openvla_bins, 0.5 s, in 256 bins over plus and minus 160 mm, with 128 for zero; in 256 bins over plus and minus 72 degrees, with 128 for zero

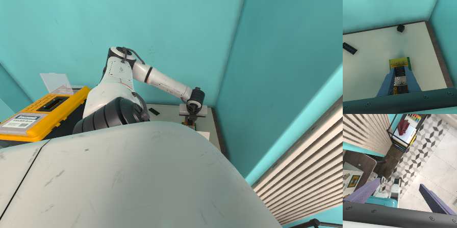R 303 237 9, 0 77 64, 29 61 -73, 128. L 111 37 744, 5 38 92, 99 7 -8, 30. Base. Head 73 40. Camera 607, 0 -77 -64

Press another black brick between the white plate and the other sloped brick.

128 128 128 128 128 128 255 128 130 134 127 128 128 0 128 128 128 128 128
